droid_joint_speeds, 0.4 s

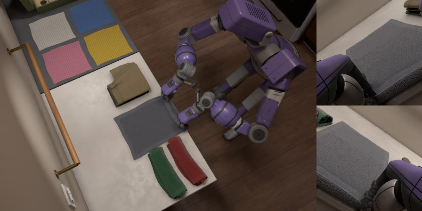R joints 72 29 -54 113 18 -89 59, 538 -64 835, 6 4 -100, 100 -1 6, 0, tips 16 37 125, 22 50 126, 2 48 125, -12 47 122. L joints 76 37 -59 115 23 -84 62, 538 95 836, 7 -3 -100, -100 0 -7, 0, tips 14 -38 124, 20 -53 126, 4 -52 125, -13 -47 121. Torso joints 375. Base. Camera 958 632 2415, -20 -39 -90, -89 46 0

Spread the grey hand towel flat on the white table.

[0.26, -0.15, 0.09, -0.43, 0.56, -0.22, -0.20, 1.00, 0.000, 0.000, 0.000, 0.000, 0.000, 0.000, 0.000, 0.000, 0.000, 0.000, 0.000, 0.000, 0.22, -0.18, 0.10, -0.44, 0.58, -0.22, -0.28, 1.00, 0.000, 0.000, 0.000, 0.000, 0.000, 0.000, 0.000, 0.000, 0.000, 0.000, 0.000, 0.000, -0.004, 0.000, 0.000, 0.000]
